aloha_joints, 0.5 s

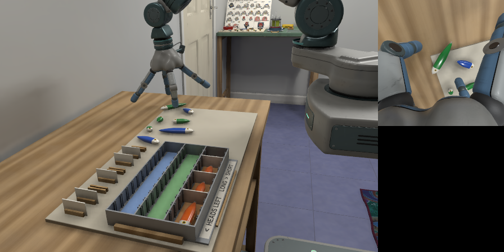R joints 51 -51 43 89 5 53 -122, 587 -142 51, -8 -5 -100, -49 87 0, 108, tips 0 -64 157, 124 0 138, 0 63 157, -124 0 139. Torso joints 572. Base. Camera 235 796 370, 28 -88 -39, -96 -29 -4
[0.884, -0.898, 0.749, 1.546, 0.081, 0.926, -2.130, 0.67, 0.000, -0.064, 0.157, 0.124, 0.000, 0.138, 0.000, 0.063, 0.157, -0.124, 0.000, 0.139, 0.572, 0.000, 0.000, 0.000]

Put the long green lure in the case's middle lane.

[0.880, -0.844, 0.722, 1.591, 0.012, 0.888, -1.723, 0.68, 0.000, -0.064, 0.157, 0.124, 0.000, 0.138, 0.000, 0.064, 0.157, -0.123, 0.000, 0.139, 0.572, 0.000, 0.000, 0.000]
